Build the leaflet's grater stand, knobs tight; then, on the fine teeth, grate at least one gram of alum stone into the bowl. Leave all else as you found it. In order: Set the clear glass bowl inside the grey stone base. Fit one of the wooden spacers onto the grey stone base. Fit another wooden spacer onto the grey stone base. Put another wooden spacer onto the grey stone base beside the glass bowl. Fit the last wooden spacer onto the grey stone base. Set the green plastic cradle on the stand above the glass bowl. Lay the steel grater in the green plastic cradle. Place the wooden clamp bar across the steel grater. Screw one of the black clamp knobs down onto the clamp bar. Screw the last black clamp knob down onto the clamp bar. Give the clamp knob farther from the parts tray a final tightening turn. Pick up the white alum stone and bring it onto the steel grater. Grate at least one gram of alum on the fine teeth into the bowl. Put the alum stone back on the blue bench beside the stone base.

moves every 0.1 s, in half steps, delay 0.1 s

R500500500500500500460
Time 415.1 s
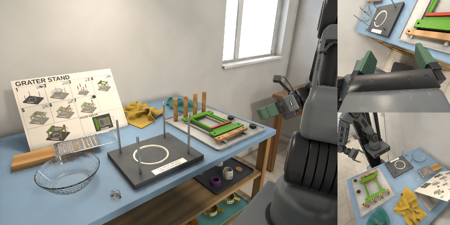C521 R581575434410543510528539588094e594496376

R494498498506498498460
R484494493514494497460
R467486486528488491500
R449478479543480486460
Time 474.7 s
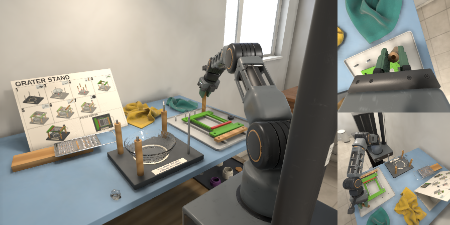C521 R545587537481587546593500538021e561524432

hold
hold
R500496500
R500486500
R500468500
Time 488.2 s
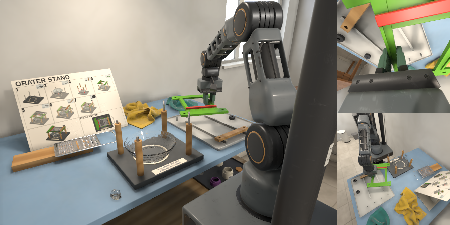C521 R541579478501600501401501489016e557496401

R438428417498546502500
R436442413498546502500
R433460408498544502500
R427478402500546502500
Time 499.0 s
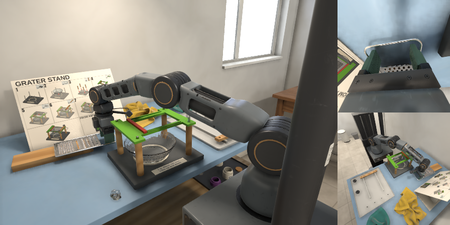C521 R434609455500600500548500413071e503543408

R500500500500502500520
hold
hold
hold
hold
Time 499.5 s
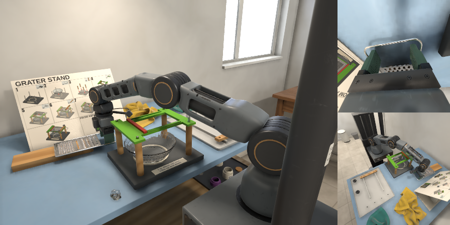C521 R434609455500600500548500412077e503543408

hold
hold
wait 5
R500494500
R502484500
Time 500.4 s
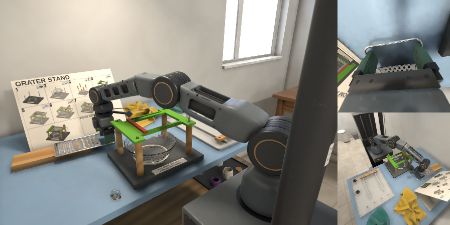C521 R434609455500600500548500412088e503543408

R508464498500498500500
R522444497
R540426496
R558412493500498500500
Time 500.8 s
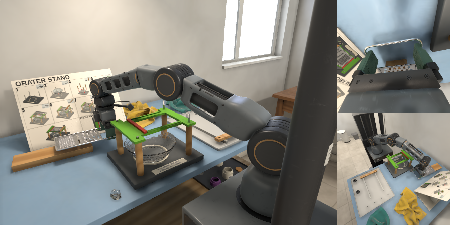C521 R437600454500600500549500413088e505537408

R573404490500496500500
R581402488498496500500
R585402490498496500500
R587402490500496500500
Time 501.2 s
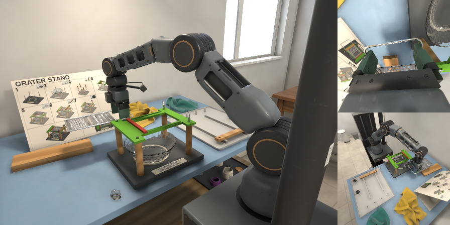C521 R453579452500600500551500414088e517516403

R589410488500496500500
R593420487498496500500
R599442487498496500500
R607468485
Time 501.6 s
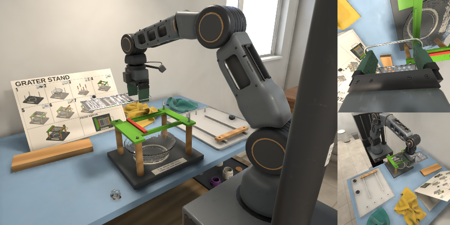C521 R473561450500600500554501416088e533500395

R615494486500496500500
R621512486500496500500
R617526486498496498500
R605536485498496498500
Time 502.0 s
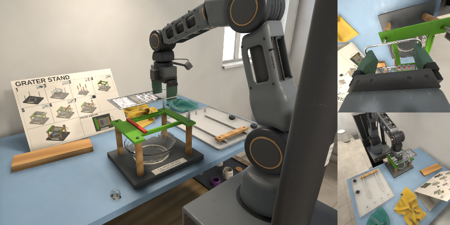C521 R499561447500600501556501417088e549491384

R583544490
R556548493500498500500
R530544496
R512534499
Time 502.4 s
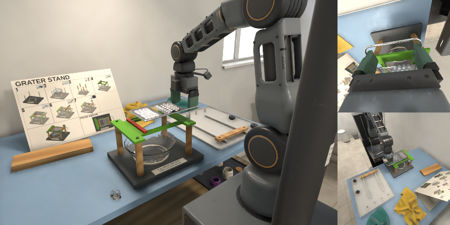C521 R514571445500600500558500419088e556489379

R502520500
R500508500
hold
hold
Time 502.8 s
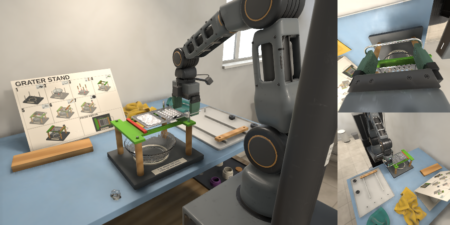C521 R515575445500600500558500419088e556489380

hold
R500502502
R500506502
R500510502
R500510502
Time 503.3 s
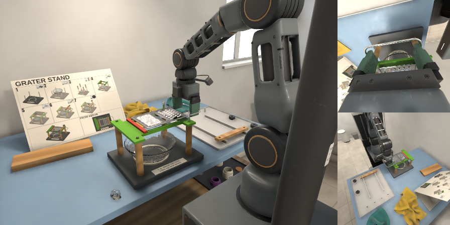C521 R515575445500600500558500419088e556489380

R500510500500502502500
R500510500
R500510500
R498512500
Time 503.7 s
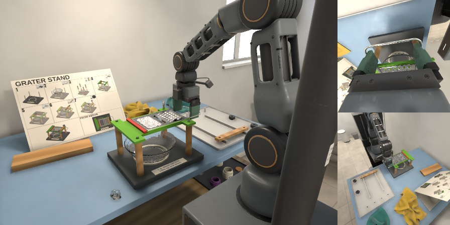C521 R515578445500600500557500418088e555490381

R500500500
hold
hold
hold
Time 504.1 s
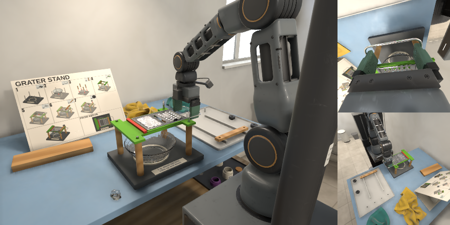C521 R515578445500600500557500418088e555490381

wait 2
R496498498
R494498496
hold
R498500500498500500500
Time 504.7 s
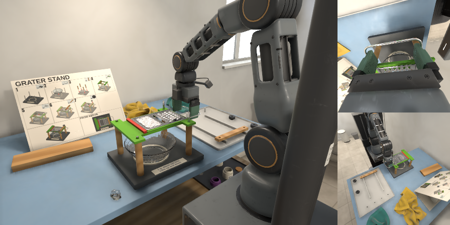C521 R515578445500600501557501418088e555490381

hold
hold
hold
R500500500500500500490
R500500500500500500490
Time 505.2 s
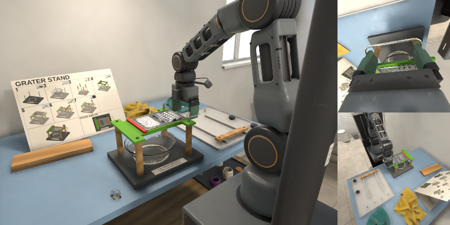C521 R514578445500600500557500418088e555490381

R500498498500500500490
hold
R500500500500500500463
hold
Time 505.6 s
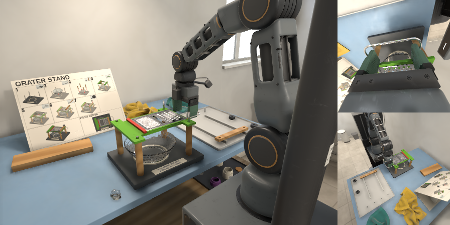C521 R514577444500600500557500418078e555490381

hold
hold
hold
hold
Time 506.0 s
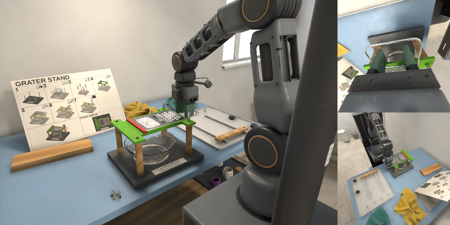C521 R514578444500600500557500418042e555490381

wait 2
R500498500
R500490500
R502480500
R512470505
R526464509
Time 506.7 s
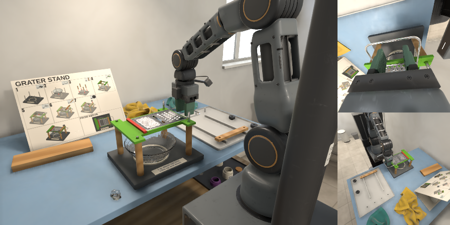C521 R514575444500600500557500418042e556490380

R549466519
R573474528
R592488537
R604504539
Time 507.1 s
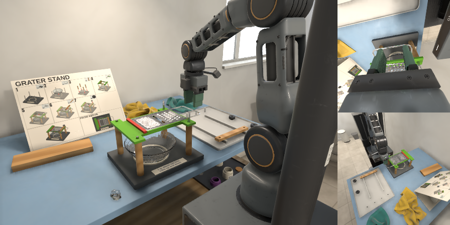C521 R525568449500600500557500418042e559489377

R606522539
R602540539
R594558537
R590570535
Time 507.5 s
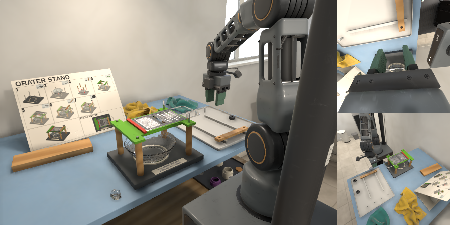C521 R547572457500600500557500418042e562489381

R586578532
R583580530
R567572525
R549562519
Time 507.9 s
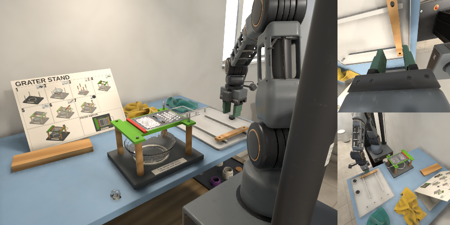C521 R564586464500600500557500418042e565493394

R529546512
R514528505500498500500
R504512500
hold
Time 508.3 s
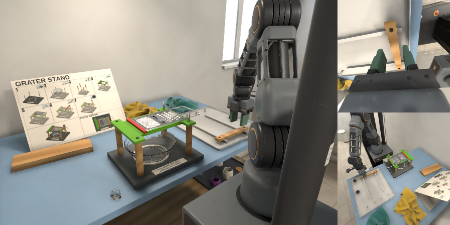C521 R574598467500600500558500418042e568496401

hold
R500510500
R498522500
R498534498
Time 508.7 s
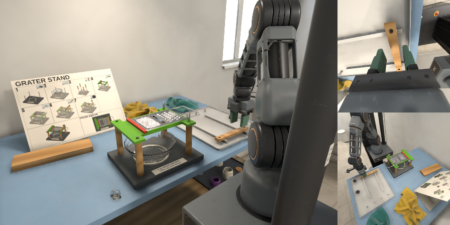C521 R574600467500600500558500418042e568497402

R500540498
R500534498
R500522500502502500500
hold
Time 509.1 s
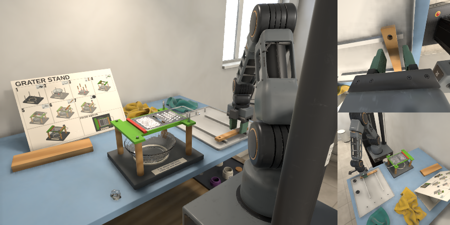C521 R574607467500600500558500418042e568499406

R500502498
hold
hold
R500500502500500500460
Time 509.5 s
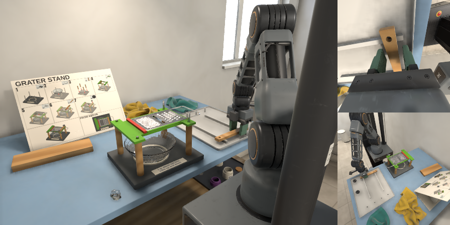C521 R574609467500600501557501418042e569499407

R500500502500500500460
R500500500500500500460
R500500498500500500461
hold
hold
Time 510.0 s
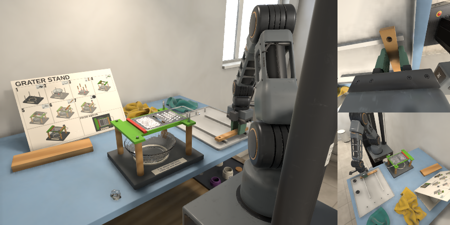C521 R574609467500600501557501418024e569499407

R500498500
R500490500
R498478500500502500500
R490458495500512500500
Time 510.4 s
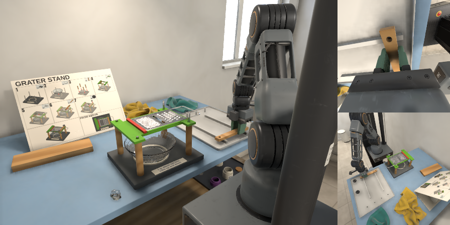C521 R574608467500600501557501418023e568499406

R482436491498522500500
R471416484498534500500
R463402480500544500500
R457396476500552500500
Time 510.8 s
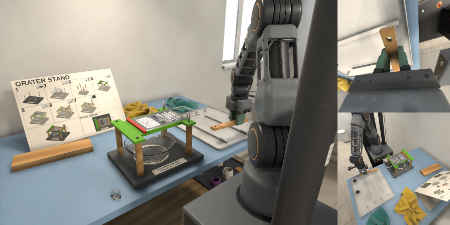C521 R570594465500600500543500410023e566494397

R453394474500556502500
R449404471498558502500
R441414469498558502500
R430436464500558500500
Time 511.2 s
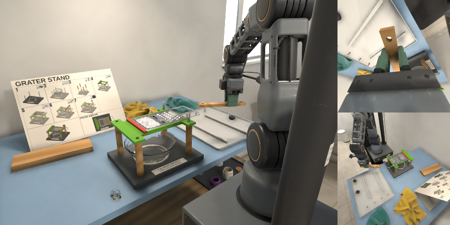C521 R560572459500600501503501400023e564489381

R418456456500558500500
R405476447498558502500
R399492445498558502500
R397502445500558502500
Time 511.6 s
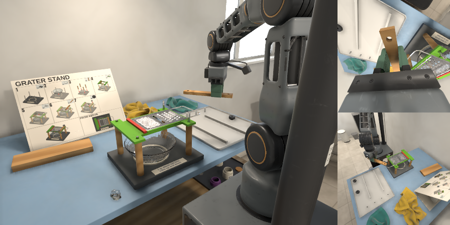C521 R542561449501600500460501409023e563488371

R399504445500556502500
R412506453500546502500
R430510462498538502500
R455510476498524502500
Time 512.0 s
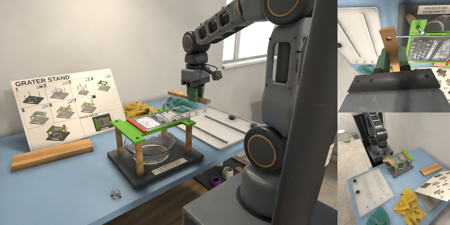C521 R521562437501600501427501432023e563488368

R475508487500514502500
R488506495
hold
hold
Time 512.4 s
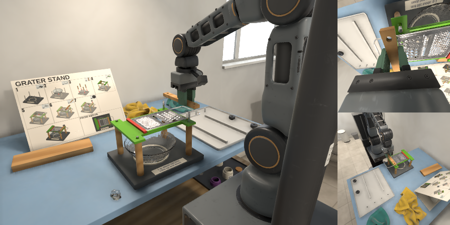C521 R515563434500600500418500442023e562488369

hold
R496500498
R490502494
R485504487
R481506485
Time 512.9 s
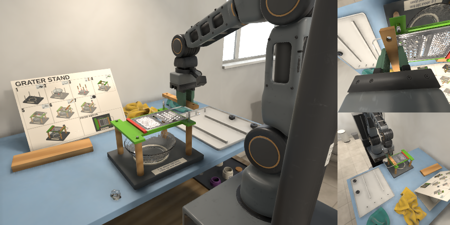C521 R514564433500600500419500442023e562488369

R485506489
R492506494
R498504498
hold
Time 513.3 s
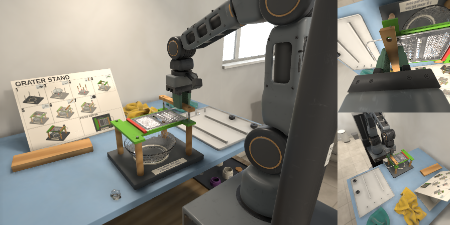C521 R511565431500600500419500442023e562488369

hold
R500500500
R500502500
R500506500
R500508500
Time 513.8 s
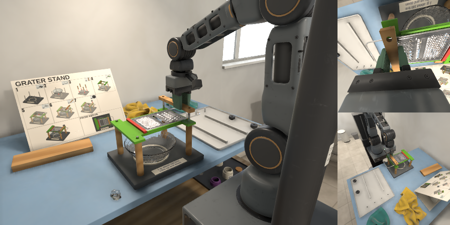C521 R511566431500600500419500442023e562488369

R500508500
R500510500
R500512500
R500512500
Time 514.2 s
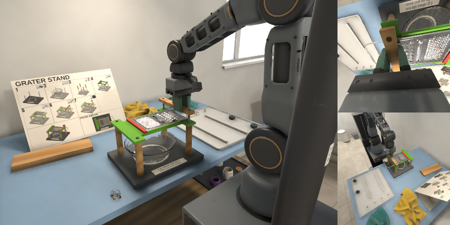C521 R511568431500600500419500442023e561488370

R500510500
R500510500
R500510500
R500512500
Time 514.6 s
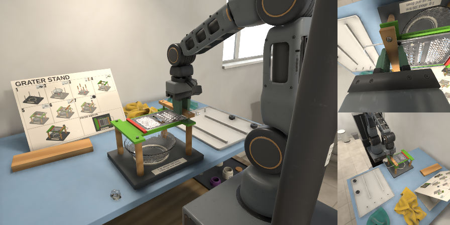C521 R511570431500600500419500442023e561488371

R500512500
R500510500
R500510500
R500510500
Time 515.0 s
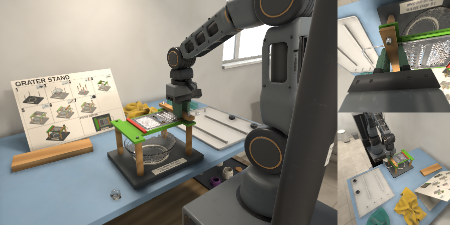C521 R511573431500600500419500442023e560488371

R500510500
R500512500
R500514500
R500500500
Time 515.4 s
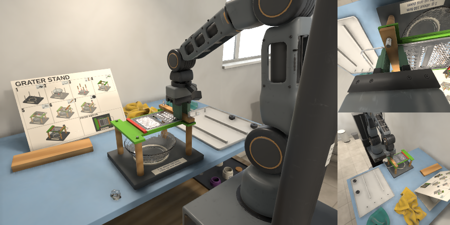C521 R511574431500600500419500442023e559488372

hold
R500500500
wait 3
R500500500500500500516
hold
hold
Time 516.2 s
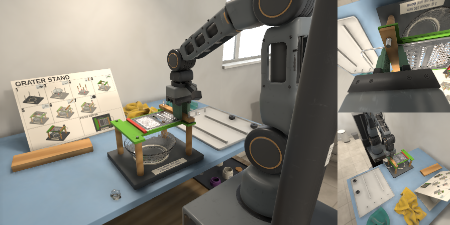C521 R511574430500600500419500442023e560488372

hold
hold
hold
hold
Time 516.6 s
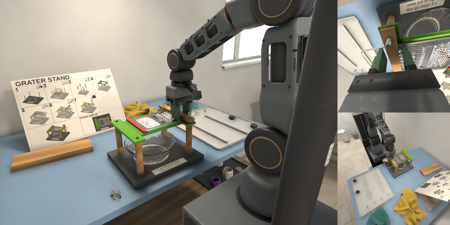C521 R511574430500600500419500442039e560488372

hold
R500494500
R500486500
R506476504500498500500
R515466511500494500500
R533462520500486500500
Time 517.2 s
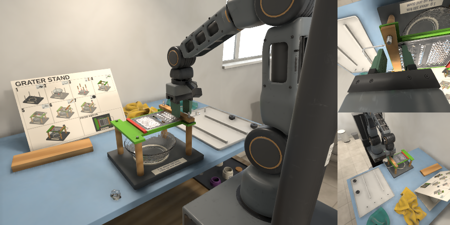C521 R511571431500600500419500441039e560488371

R554468533500474500500
R576478546500464500500
R591490555500458498500
R601498561500454498500
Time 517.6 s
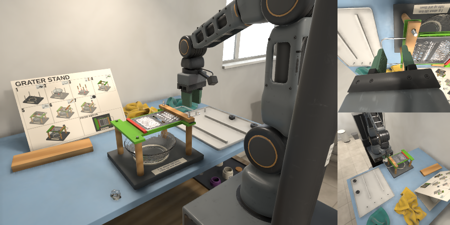C521 R522564438499600500431500428039e563488369

R605502563500452498500
R603506563500452498500
R601514561500452498500
R599528559502452500500
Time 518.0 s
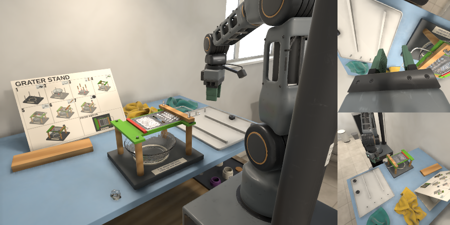C521 R544564451500600500461499408039e563488374

R595542557502452500500
R591554555500450498500
R587564555500452498500
R585568552502452498500
